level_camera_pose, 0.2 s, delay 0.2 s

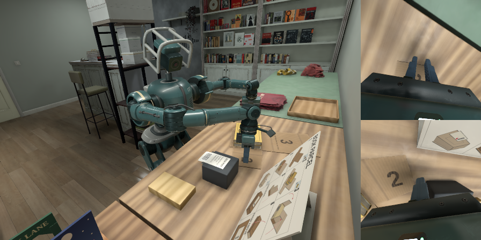R 240 491 618, -8 98 -19, -30 -20 -93, 0. L 435 503 1127, 6 98 18, 93 1 -36, 20. Base. Camera 546, -3 42 91, 100 8 0
R560623405492598481470480407000 L609626532506598518593501464020 B500500500

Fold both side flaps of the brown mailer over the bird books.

R560633404492598480472479406000 L609633533507598520593501464020
